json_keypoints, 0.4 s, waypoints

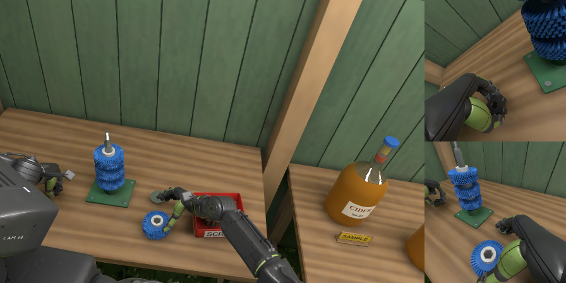R 416 -198 850, -20 58 -79, 94 34 1, 96, tips 15 -12 122, 21 106 124, 4 107 125, -12 107 121, -28 104 102. L 453 166 805, 0 0 -100, -98 -22 0, 24, tips 13 -27 124, 26 -66 126, 4 -66 125, -10 -43 56, -22 -42 51. Base. Camera -165 -291 1674, 75 -1 -66, 12 -98 15
{"right": {"points": [440.0, -268.1, 944.5, 361.1, -217.6, 849.6, 470.2, -178.2, 850.8], "thumb": [15.0, -12.2, 122.5], "index": [21.2, 106.2, 123.8], "middle": [4.0, 106.6, 125.3], "ring": [-12.5, 107.2, 121.5], "little": [-28.0, 104.3, 102.1]}, "left": {"points": [453.2, 165.5, 925.4, 431.5, 160.9, 805.5, 474.5, 170.6, 805.4], "thumb": [13.5, -26.8, 124.2], "index": [25.9, -65.9, 125.9], "middle": [4.1, -66.0, 125.0], "ring": [-10.3, -43.0, 55.5], "little": [-22.0, -42.1, 50.6]}, "base": [0.0, 0.0, 0.000]}

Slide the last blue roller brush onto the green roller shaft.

{"right": {"points": [436.2, -251.9, 886.7, 356.6, -202.1, 792.1, 465.4, -161.7, 793.0], "thumb": [15.3, -13.0, 122.5], "index": [21.2, 106.5, 123.8], "middle": [4.1, 107.0, 125.2], "ring": [-12.4, 106.3, 121.3], "little": [-27.9, 104.7, 102.7]}, "left": {"points": [453.7, 165.4, 925.3, 439.2, 162.5, 805.3, 467.7, 168.9, 805.3], "thumb": [13.7, -48.0, 118.1], "index": [21.2, -53.5, 122.1], "middle": [5.9, -49.9, 118.1], "ring": [-10.5, -43.3, 55.3], "little": [-21.2, -41.2, 51.2]}, "base": [-0.1, 0.0, 0.000]}
